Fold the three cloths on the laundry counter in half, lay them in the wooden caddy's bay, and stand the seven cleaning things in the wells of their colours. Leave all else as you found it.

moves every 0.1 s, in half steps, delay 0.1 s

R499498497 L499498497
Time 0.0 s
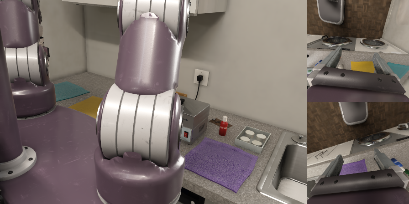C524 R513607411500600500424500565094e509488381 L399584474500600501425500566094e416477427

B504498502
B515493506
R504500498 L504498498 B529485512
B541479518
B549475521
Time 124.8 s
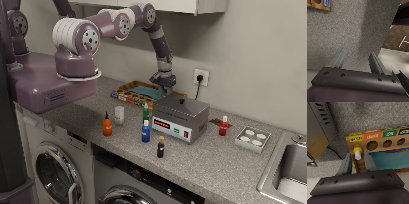C524 R524626552510598515415500553037e491520502 L399590575500600500443500418071e385478532

R499470497e502474501 L499472497e502470508
hold
hold
hold
hold
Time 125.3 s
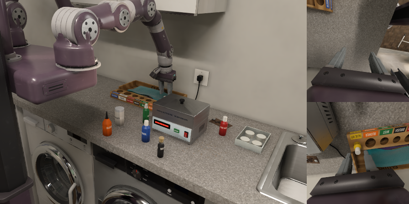C524 R524623552510598515415500553037e491517502 L399586575500600500443500418071e385475533

L499496497
R498496496501500498504
R488490493
R477482487500498500508
R466474478500496500500
R457474471502496501508
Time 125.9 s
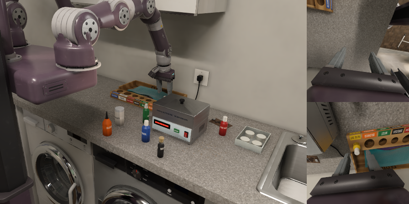C524 R521620550510598516414500552048e489510501 L399586575500600500443500418071e385474533

R446478462500494500500
R441486454500494500500
R437494450500492500500
R436500447500492500504
R434502446498492499500
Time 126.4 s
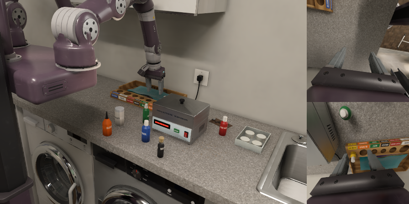C524 R506617540509598517412500547060e483498500 L399586575500600500443500418071e385475533

R435500444497492501500
R433500443499490502500
R436502443500490500503
R439506442500490500500
R441510443498490499500
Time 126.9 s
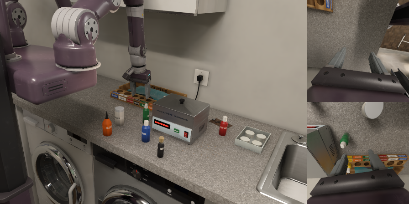C524 R489617526508598518408501539063e477493500 L399586575500600500443500418071e385475533

R441514443499490502500
R442516441499488502500
R444520440500488500500
R446520441500488500500
R448518438500488500500
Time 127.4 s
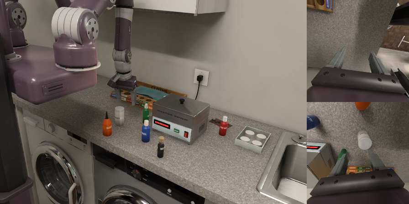C524 R474622511507598518405501530063e470496503 L399586575500600500443500418071e385475533

R452514435500488500500
R455514430500488500500
R461514431499488502500
R468512435499488502500
R475510444500490500500
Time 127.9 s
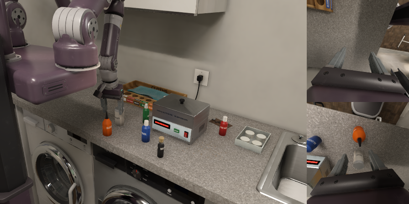C524 R462625495504598519402500519063e464504506 L398586575500600500443500418071e385475533

R481506457500494500500
R489504471500496500500
R496500484
hold
hold
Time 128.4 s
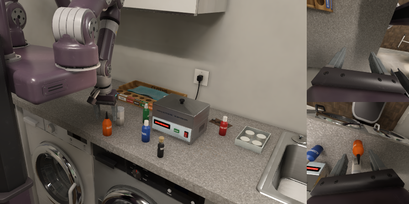C524 R458627487503598519401501515063e462509507 L399586575500600500443500418071e385475533

hold
R500514500
R499528502
R499538502499500502500
R501542503
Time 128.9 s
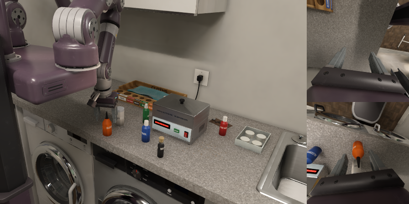C524 R458632488503598518401500515063e462514508 L399586575500600500443500418071e385475533

R502538501
R500532500
R500518500502500501500
hold
hold
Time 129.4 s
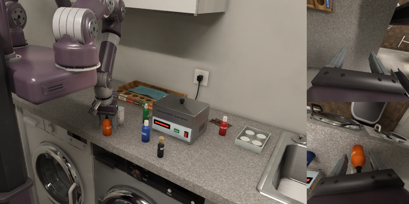C524 R458639488502598519401499515063e464521509 L399586575500600500443500418071e385475533

hold
R499498497500500500497
hold
R499500497500500500497
hold
R501498498500500500497
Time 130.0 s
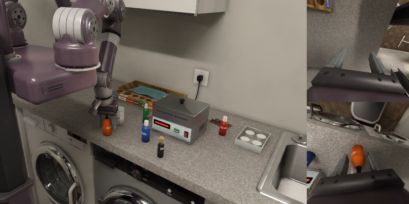C524 R458639488502598518401499515057e463521509 L399586575500600500443500418071e385475533

R501498498
R499498497500500500497
hold
R499498497500500500497
R501500498
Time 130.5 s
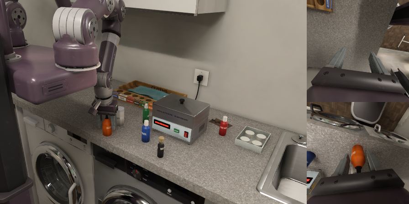C524 R458638488502598518401499515048e463521509 L399586575500600500443500418071e385475533

R501500498500500500497
hold
R499498497500500500497
hold
R499498497500500500497
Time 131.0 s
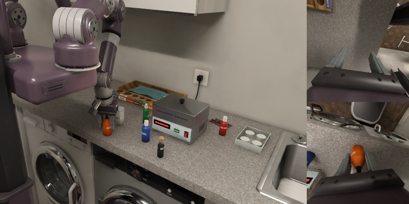C524 R458638488502598518401499515042e463521509 L399586575500600500443500418071e385475533

hold
R501500498502500501497
hold
R501500498500500500497
hold
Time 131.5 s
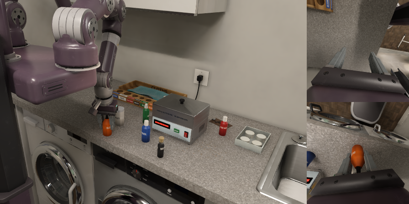C524 R458638488502598519401499515037e464521509 L398586575500600500443500418071e385475533

R501500498500500500497
R501500498500500500497
R501500498501500498497
R499500497501500498497
R500500496500500500497
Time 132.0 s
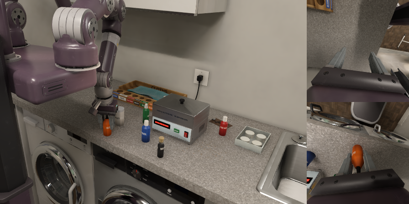C524 R458638489502598518401500515033e463521509 L399586575500600500443500418071e385475533

R500500496500500500497
R500500496500500500497
R499500497500500500503
hold
hold
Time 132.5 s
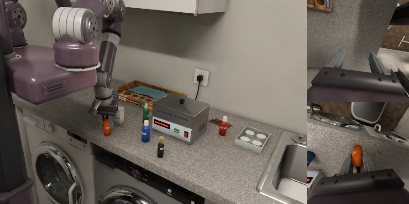C524 R458638488502598518401499515035e463521509 L399586575500600500443500418071e385475533

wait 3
R501498498500500500497
R501498498500500500509
hold
R499498497500500500497
hold
hold
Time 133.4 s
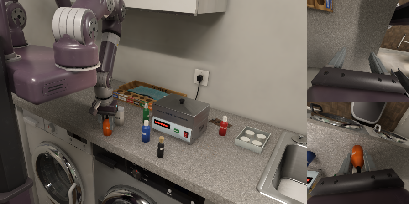C524 R458638488502598518401499515034e463520509 L399586575500600500443500418071e385475533

R499500497500500500496
R501500498500500500509
R501498498502500501497
R501498498502500501509
hold
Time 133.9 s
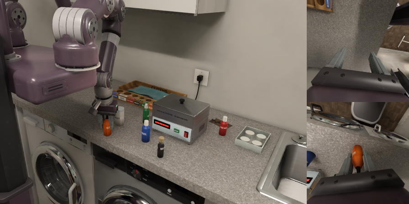C524 R458638488502598519401499515031e464521509 L399586575500600500443500418071e385475533

R499500497500500500509
hold
hold
R499492497
R499484497500502500500
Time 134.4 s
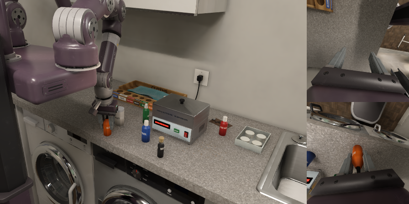C524 R458638488502598518401499515032e464520509 L399586575500600500443500418071e385475533

R500474500500504500500
R503466502
R505458503500504500500
R507452508501504498500
R512446516501506498500
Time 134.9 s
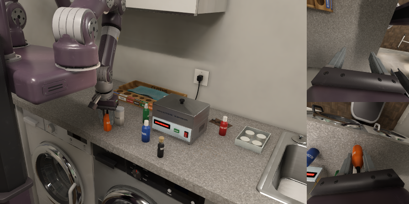C524 R459629490503598519402500518031e463510507 L399586575500600500443500418071e385475533

R518442524498508499500
R528444535498510499500
R534452541500510500500
R537468544500510500500
R536482546500510500500
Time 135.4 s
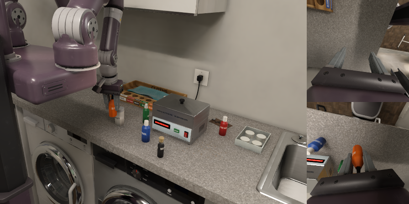C524 R465617498505598518403500525031e467492501 L398586575500600500443500418071e385475533

R537492549500510500500
R538496554501508498500
R542496556501508498500
R543496557501508498500
R543496557502506501500
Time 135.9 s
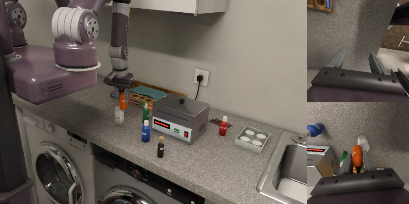C524 R476616512507598517406501533031e472490499 L399586575500600500443500418071e385475533

R542498556502506501500
R542498556501506498500
R542498556501506498500
R537502549502504501500
R532504544502504501500
